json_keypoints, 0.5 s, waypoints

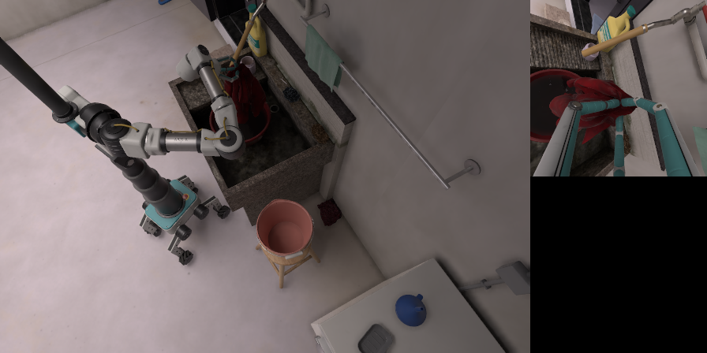R 607 -209 1157, 75 -2 -66, 32 -87 38, 7, tips 0 -4 198, 6 6 199, -14 10 197. Base. Camera -89 -1029 2230, 29 32 -90, 60 -79 -9
{"arm": {"points": [516.8, -207.2, 1236.6, 602.7, -197.4, 1152.2, 611.2, -220.9, 1162.5], "thumb": [0.0, -4.0, 197.6], "index": [6.3, 6.2, 199.4], "middle": [-13.6, 9.8, 197.1]}, "base": [0.0, 0.0, 0.000]}

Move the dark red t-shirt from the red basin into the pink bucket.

{"arm": {"points": [516.3, -207.1, 1237.5, 593.6, -173.0, 1142.6, 619.6, -245.2, 1174.2], "thumb": [0.0, 32.4, 177.7], "index": [-42.1, -23.9, 165.3], "middle": [28.3, -16.4, 172.5]}}
